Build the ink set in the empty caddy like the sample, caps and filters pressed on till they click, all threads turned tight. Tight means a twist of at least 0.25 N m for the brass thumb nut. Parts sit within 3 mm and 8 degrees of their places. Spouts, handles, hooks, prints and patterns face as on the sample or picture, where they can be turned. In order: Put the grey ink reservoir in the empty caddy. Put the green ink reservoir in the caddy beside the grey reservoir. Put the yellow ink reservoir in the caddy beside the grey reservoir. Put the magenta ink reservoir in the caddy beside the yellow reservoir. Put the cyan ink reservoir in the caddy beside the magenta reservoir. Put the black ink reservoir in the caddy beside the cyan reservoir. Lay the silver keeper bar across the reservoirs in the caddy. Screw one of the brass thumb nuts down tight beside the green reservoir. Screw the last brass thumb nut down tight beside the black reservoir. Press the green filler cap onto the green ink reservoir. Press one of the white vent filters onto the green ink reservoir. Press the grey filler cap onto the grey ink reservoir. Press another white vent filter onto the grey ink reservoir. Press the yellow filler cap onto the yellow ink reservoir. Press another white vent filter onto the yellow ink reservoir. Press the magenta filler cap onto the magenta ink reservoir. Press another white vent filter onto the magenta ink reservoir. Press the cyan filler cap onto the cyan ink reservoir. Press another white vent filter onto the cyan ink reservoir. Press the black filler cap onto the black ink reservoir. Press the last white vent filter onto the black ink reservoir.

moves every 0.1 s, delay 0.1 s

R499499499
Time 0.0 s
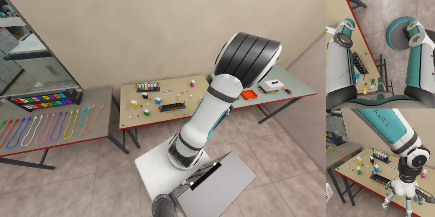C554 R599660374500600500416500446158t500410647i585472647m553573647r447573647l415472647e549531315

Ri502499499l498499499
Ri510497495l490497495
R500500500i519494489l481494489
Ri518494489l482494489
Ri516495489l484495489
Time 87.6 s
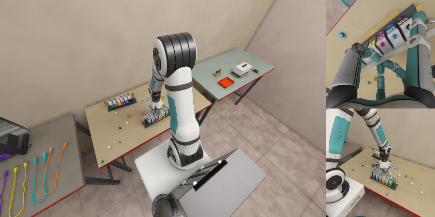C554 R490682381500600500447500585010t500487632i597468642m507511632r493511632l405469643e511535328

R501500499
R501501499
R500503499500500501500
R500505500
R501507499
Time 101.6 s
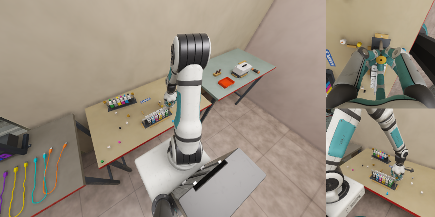C554 R517681398500600500475500403020t500485647i516495647m511515647r488516646l483495646e523538336

R501506499
R500503499
hold
Ri482509488m488482488r514486489l517503490
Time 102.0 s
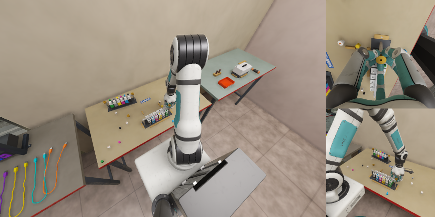C554 R517683398500600500475500403020t500485647i516495647m511515647r488516647l483495646e523539337

Rt500514491i481510487m487481487r515485488l518504489
hold
R501499500500503500500t500514492
R501499499500516500500
R501499499500531500500
R501499499500542500500t500515492i480510486m486480486r515484488l519503489
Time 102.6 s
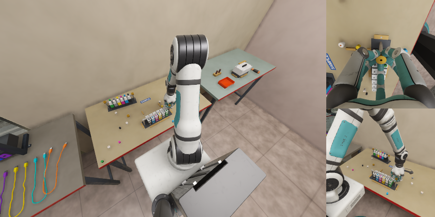C554 R517683398500600500465500406020t500485646i516495647m511515647r489516646l483496646e523539337

R501499498501549500500t500516491i478511485m485479485r516482486l521504487
R501499498501552500500t500517490i477511483m484478483r517481485l522504486
R501499498500553500500
R501499498500553500500m485478484
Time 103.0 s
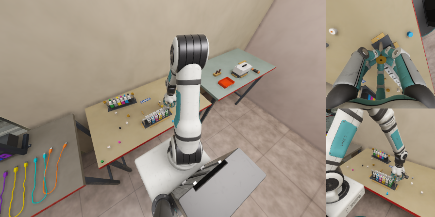C554 R517683398500600500409500459019t500485647i515495647m511515647r489516646l483496646e523539337

R501499498500552500500
R500499498500552500500
R500499498500553500500
R500499498500553500500
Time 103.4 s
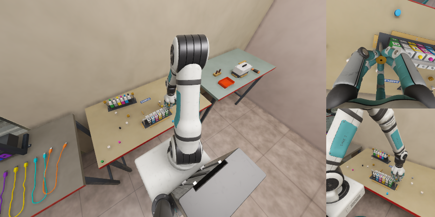C554 R517683397500600500403500526019t500485647i515495647m511515647r489516646l483496646e523539337

R499499498500552500500
R499499498500552500500
R499499498500553500500
R499499499500553500500
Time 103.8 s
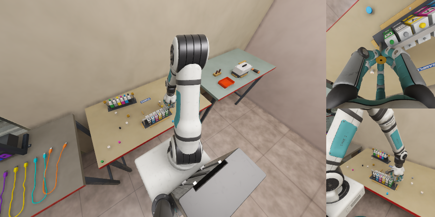C554 R516683397500600500458500591019t500485646i515495647m511515647r489516646l483496646e522539337

R499499499500553500500
R499499499500553500500
R499499500500552500500
R499499500500552500500
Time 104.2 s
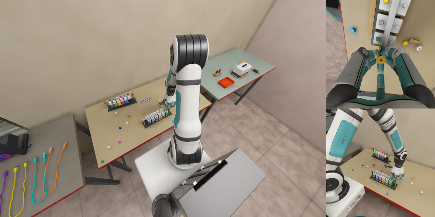C554 R516683397500600500526500597019t500485646i515495647m511515647r489516646l483496646e522539337

R499499500500553500500i478512484m484478484
R499499500500553500500
R500499500500553500500
R500499500500553500500
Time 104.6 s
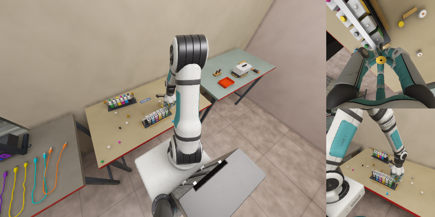C554 R515683397500600500591500541019t500486646i515496647m511516647r488516646l483496646e522539337

R500499500500552500500
R501499500500552500500
R501499500500553500500
R501499500500553500500
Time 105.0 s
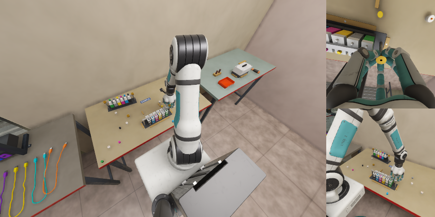C554 R516683398500600500597500475019t500486646i515496647m511516647r488516646l483496646e522539337

R501499500500553500500
R501499500500549500500
R501499500501542500500
R501499499501529500500
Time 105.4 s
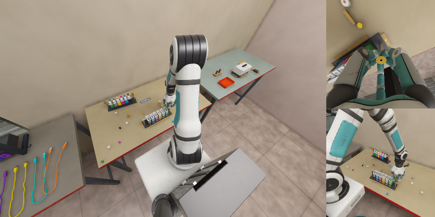C554 R516684398500600500552500414019t500486646i515496647m511516647r488516646l483496646e522539338

R501499499500513501500
hold
R500499499500500500500t501516491i478512484m484478483l522503487
hold
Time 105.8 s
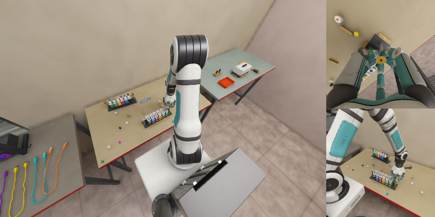C554 R516684398500600500528500404019t500486646i515496647m511516647r488516646l483496646e522539337

hold
Rt501515491i478510485m484479484l521503487
Rt500507496i489506494m492489493r509491494l510502495
R501499499500499500500t500499500i500501500m500499500r500500501l500501500
Ri501500500m500501500r500501500l499500500
R500499500500499501500m500501500
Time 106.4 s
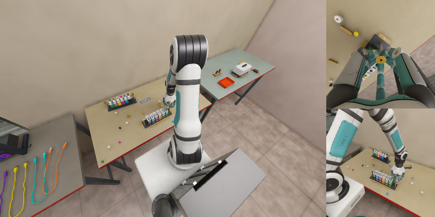C554 R516683398500600500529500404022t500484647i517495647m511516648r487517647l482495647e522539337

R500500499500499501500t500500499i500500499m500500499r500501499l500500499
R501500499500496500500t500499499i501500499m501500499l499499499
R501499498501484500500t500494499i505498499m503503499r497504499l495498499
R500499498501471500500t500491500i506498499m504504499r496505499l493497500
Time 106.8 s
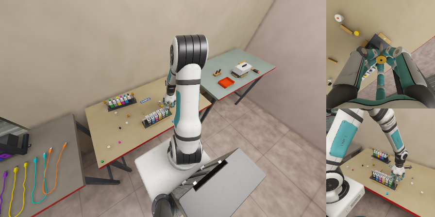C554 R516683398500600500531500405025t500483647i518495647m512518647r487518647l481495646e522539338

R500499498500460500500t500494500i505498500m503503500r497504500l495498501
R501499498500452500500m501500500r499501500l498499501
R501499498500449500500i500499500m499499500r501499500l501500500
R501499498500448500500r502498500l502500500
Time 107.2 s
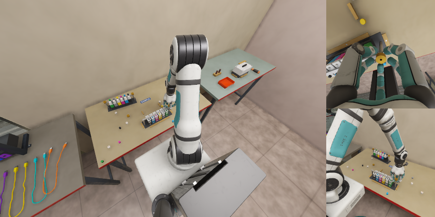C554 R516683398500600500577500436036t500476646i523493646m515521647r484522646l476493646e522539337

R501500499500448500500r502498500
R501500499500448500500
R501499499500449500500
R500499499500449500500
